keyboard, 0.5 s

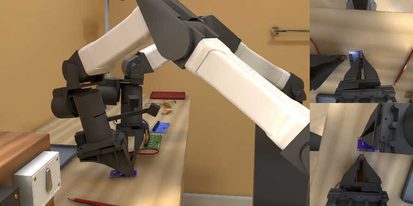R -58 304 764, 1 91 -42, -100 0 -3, 13. L -56 306 704, 24 97 2, 4 1 -100, 5. Camera 322, 0 21 98, 100 0 0

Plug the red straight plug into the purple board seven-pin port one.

R> a1 f1 s7 x5 L> x5
